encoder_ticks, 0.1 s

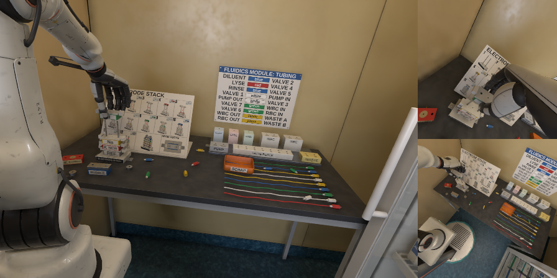R joints -18 -5 114 -31 38 22, 603 148 213, 7 0 -100, 100 0 7, 34, tips 23 45 178, 30 101 181, 5 101 182, -18 115 173, -39 118 155. Torso joints 463. Base. Camera -233 -302 500, 92 4 -39, 8 -99 9
1846,1991,3343,1693,2484,2295,34,23,45,178,30,101,181,5,101,182,-18,115,173,-39,118,155,463,0,0,2048

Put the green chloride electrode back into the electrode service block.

1845,1992,3346,1684,2484,2308,19,22,64,173,30,92,179,5,92,179,-18,115,173,-39,119,155,463,0,0,2048
